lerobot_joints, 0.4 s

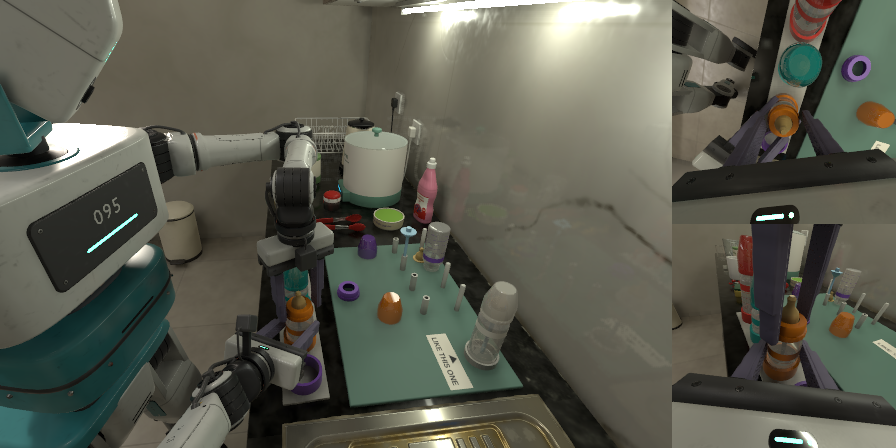R joints 86 26 -127 115 -49 -20 -54, 378 120 57, 21 91 -37, 97 -23 -1, 54. L joints 88 37 -84 118 -90 95 -149, 378 120 106, 0 0 -100, 76 65 1, 66. Torso joints 384. Base. Camera 498 -359 589, -9 86 -51, 99 12 3
{"right_j1.pos": 86.4, "right_j2.pos": 26.2, "right_j3.pos": -126.5, "right_j4.pos": 115.2, "right_j5.pos": -48.8, "right_j6.pos": -20.3, "right_j7.pos": -53.7, "right_grip.pos": 42, "left_j1.pos": 87.8, "left_j2.pos": 36.9, "left_j3.pos": -84.5, "left_j4.pos": 117.8, "left_j5.pos": -89.7, "left_j6.pos": 94.8, "left_j7.pos": -148.8, "left_grip.pos": 51, "t1.pos": 384.4, "forward.pos": 0.0, "left.pos": 0.0, "turn_left.pos": 0.0}

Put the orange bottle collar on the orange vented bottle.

{"right_j1.pos": 86.5, "right_j2.pos": 26.1, "right_j3.pos": -126.6, "right_j4.pos": 115.1, "right_j5.pos": -48.6, "right_j6.pos": -20.1, "right_j7.pos": -53.6, "right_grip.pos": 34, "left_j1.pos": 87.8, "left_j2.pos": 36.9, "left_j3.pos": -84.0, "left_j4.pos": 117.8, "left_j5.pos": -89.6, "left_j6.pos": 95.1, "left_j7.pos": -127.1, "left_grip.pos": 51, "t1.pos": 384.3, "forward.pos": -0.2, "left.pos": 0.0, "turn_left.pos": 0.0}
